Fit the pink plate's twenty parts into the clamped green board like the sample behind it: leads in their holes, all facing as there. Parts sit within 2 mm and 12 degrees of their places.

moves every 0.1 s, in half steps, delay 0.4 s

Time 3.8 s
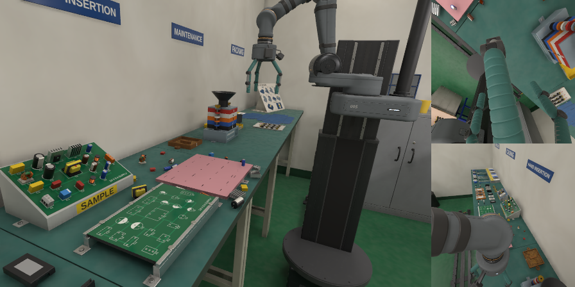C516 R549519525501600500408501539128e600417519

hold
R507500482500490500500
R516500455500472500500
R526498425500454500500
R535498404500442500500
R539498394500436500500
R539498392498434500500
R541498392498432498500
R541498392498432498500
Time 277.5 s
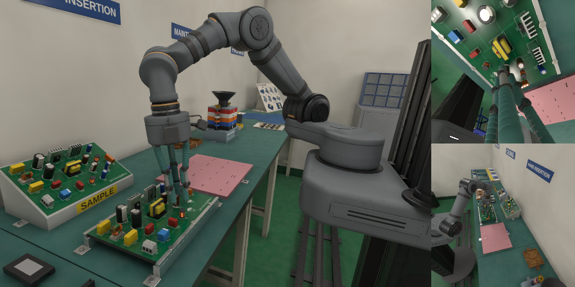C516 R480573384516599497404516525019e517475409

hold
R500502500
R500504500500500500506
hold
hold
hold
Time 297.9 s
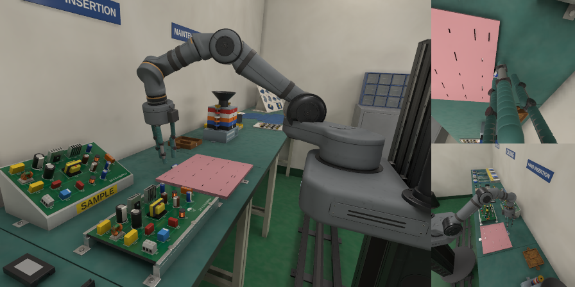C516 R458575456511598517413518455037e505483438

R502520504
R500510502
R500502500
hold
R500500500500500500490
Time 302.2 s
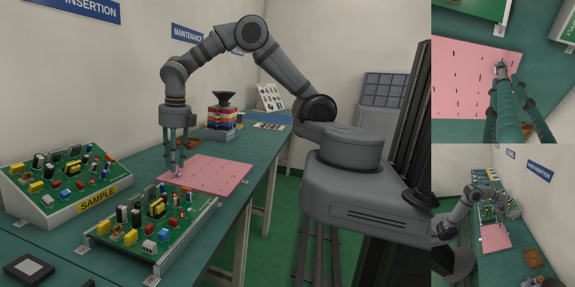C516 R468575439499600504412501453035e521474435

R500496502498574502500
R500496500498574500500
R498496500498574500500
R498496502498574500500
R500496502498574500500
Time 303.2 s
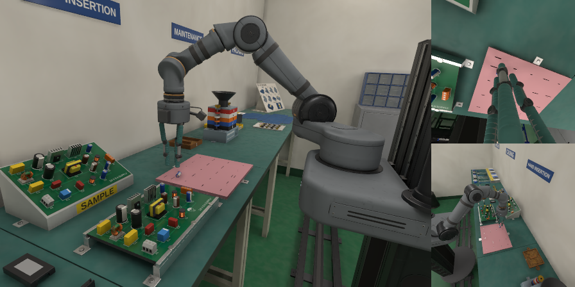C516 R468573439501600501439500579026e521474437

R500496500500558500500
R500498502500528500500
hold
hold
hold
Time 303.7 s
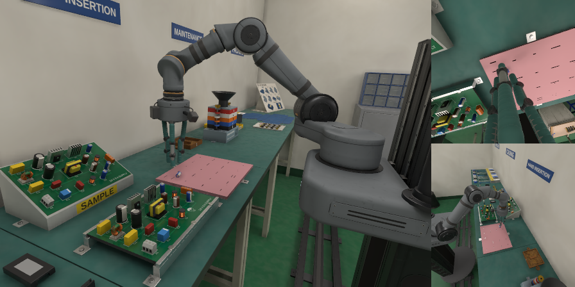C516 R467571440501600500504500600026e521475437

R506510492
R511520483
R517528475500498500500
R519532473
R513532483
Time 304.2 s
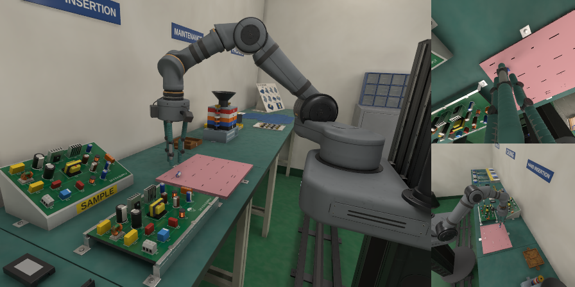C516 R467571440501600500516500599026e521475437

R506528494
R500518500
R500510500
hold
hold
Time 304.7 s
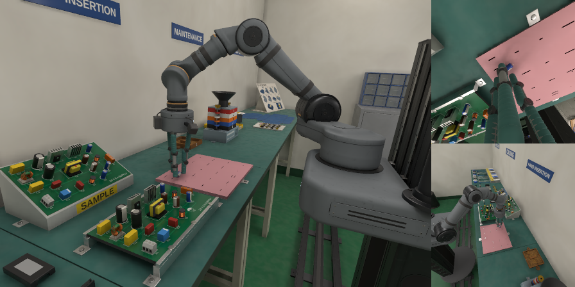C516 R471579435501600500515499599026e522476435

R500500500498498500486
hold
R500500500500500500500
hold
R500500500
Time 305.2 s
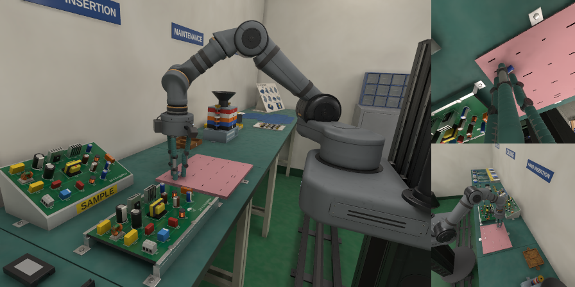C516 R471581435501600500515500599026e521477435

hold
hold
R500500500500500500507
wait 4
R500492500
R500484500
R500468500
R504456496500498498500
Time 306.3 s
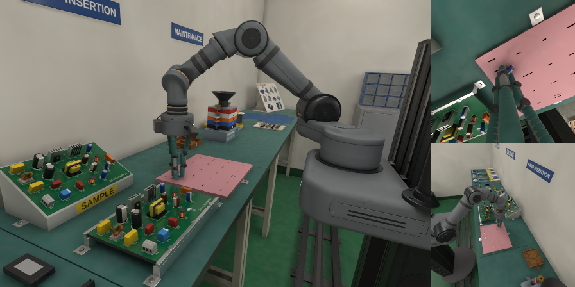C516 R471581435501600500515500599016e521477435

R515450473496484490500
R527454447491468482500
R535474428487458477500
R540492420481452473500
R544500418477450473500
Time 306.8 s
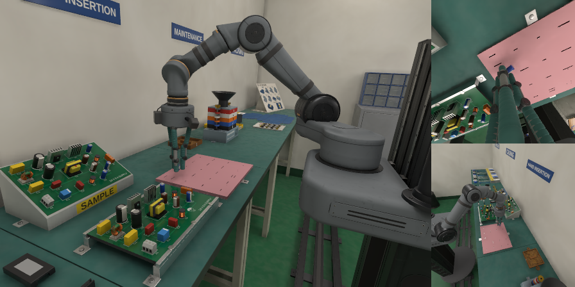C516 R472573434502600499513501599016e523474435

R544500416475450475500
R544500416473452475500
R544500416471454477500
R542500418467454480500e466524468
R544498418463456480500e466532470
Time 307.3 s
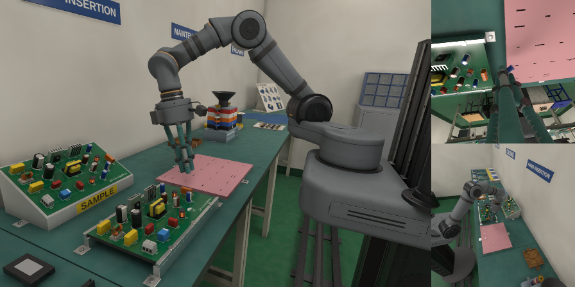C516 R483568414526596489473518595016e518472428

R544498418461458480500
R542500418459458482500
R538506418457462484500
R533512428459466486500
R514526457472478491500
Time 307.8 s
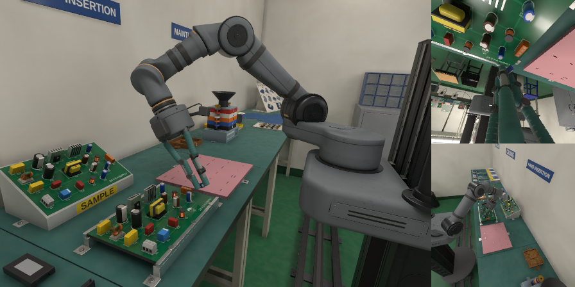C516 R495568392552583479445551566016e508478419

R495536484486490497500
R486526501
R486508505
R490498504505500512500
R492494504509500522500
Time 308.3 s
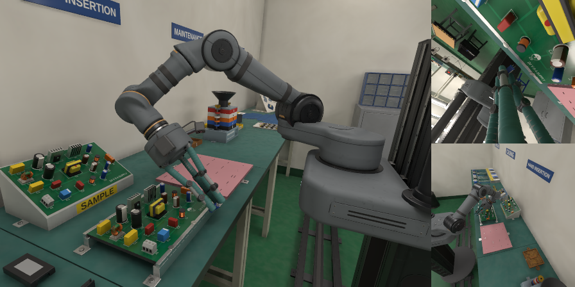C516 R502572375569567473439574528016e499488409

R494494504513500527500
R494496504516500531500
R492498502516500535500
R494498502516500537500
R494500504518500539500
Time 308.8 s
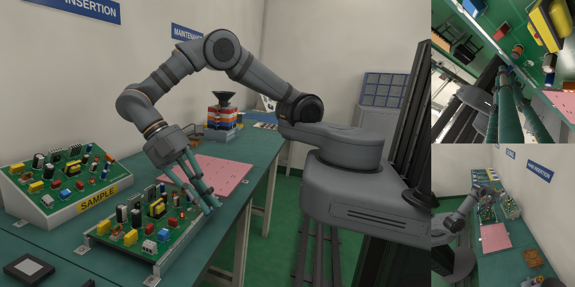C516 R500573375562574475432567529016e500487409

R496502502518500541500
R498502502518500541500
R498502502518500539500
R498502500511500525500
hold
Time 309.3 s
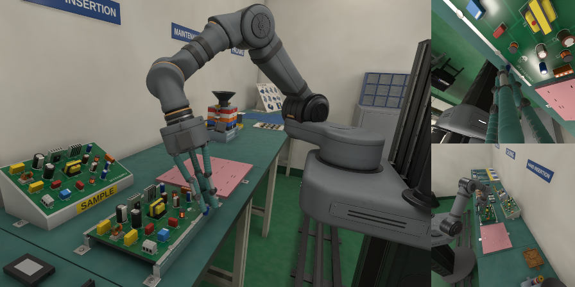C516 R498573376532594488414534537016e518474408

hold
hold
hold
R502496500
R502492498500496500500
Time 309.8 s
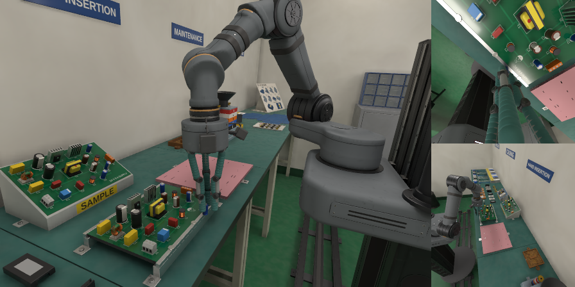C516 R499574376509600498408509539016e532467407

R496484502500478500500e506500504
R488478509500458500500
R481482515500440500500
R473490515500428502500
R471496517502424500500
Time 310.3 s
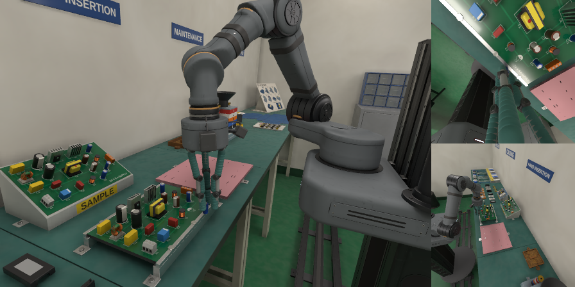C516 R499572376509600498407509536016e532467407

R473500517502426500500
R477512515502436500500
R483522511502450500500
R490516506500472500500
hold
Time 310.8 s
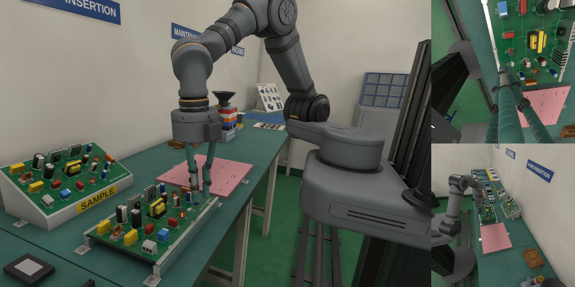C516 R492569380509600503403509476016e530466407

R500500500500500500500
hold
hold
hold
hold
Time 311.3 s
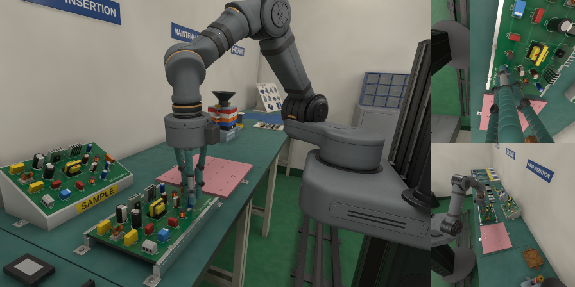C516 R489572382508600506415510448016e526468406

R502502502
R502504502500502500500
R500504500
R500504500
R500504500
R500506500
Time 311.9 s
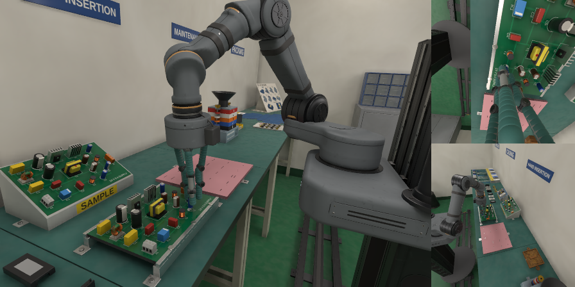C516 R489572382508599506415510449016e526468405

hold
hold
hold
R500502500
R500504500500500500510
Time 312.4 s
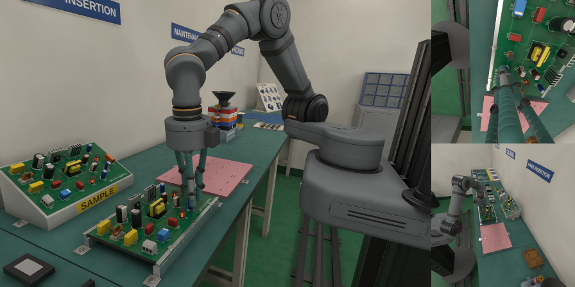C516 R489574382508599506414510449016e525469405

R500502500500500500505
R500502500
hold
R500498500
R500490500
R500482500
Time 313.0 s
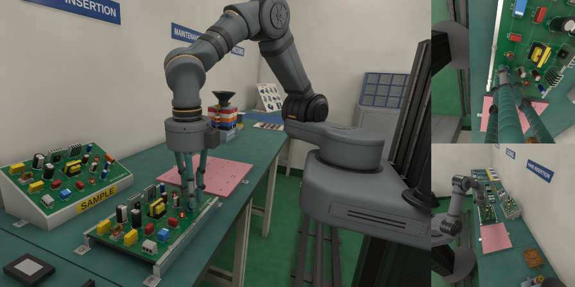C516 R489574382508599506414510449021e525469405

R500474498500504500500
R496468494500508502500
R485464485500526504500
R477464475500544506500
R472470469498554508500
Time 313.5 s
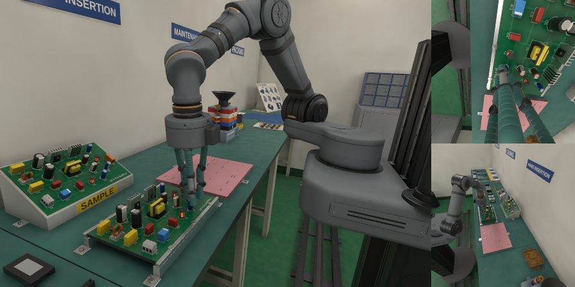C516 R489571382508599506414510450021e526468406

R472478467498556508540
R475484471498552506540e494510492
R477488475496542506540
R487494485498526504540
R496498494500508502540
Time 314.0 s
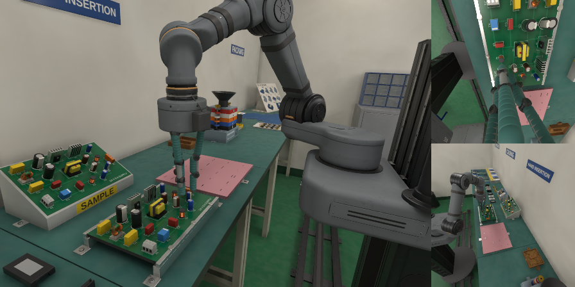C516 R484562376504600503402505482021e527466405

R498500500500500500540
hold
hold
hold
hold
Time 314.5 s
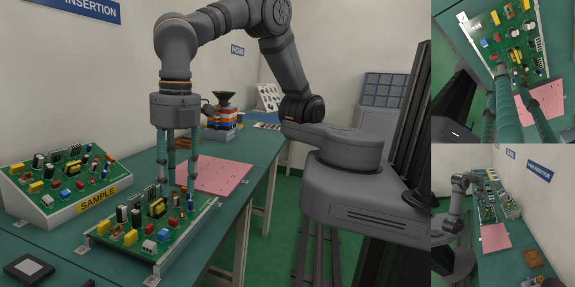C516 R480560372501600502400501508053e525467403

hold
hold
hold
hold
hold
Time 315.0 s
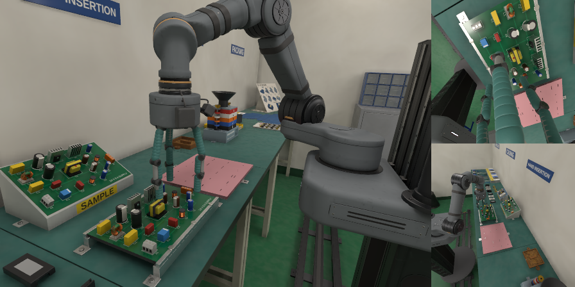C516 R480560372501600501400501508080e525467403

hold
hold
hold
hold
hold
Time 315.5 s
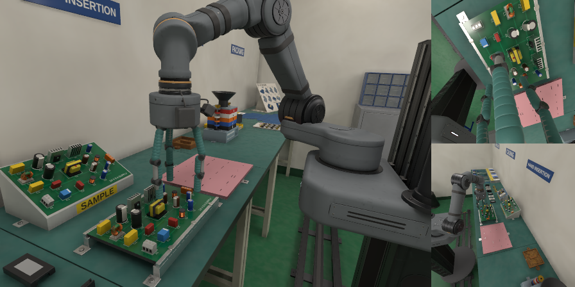C516 R480560372501600501400501508080e525467403

done
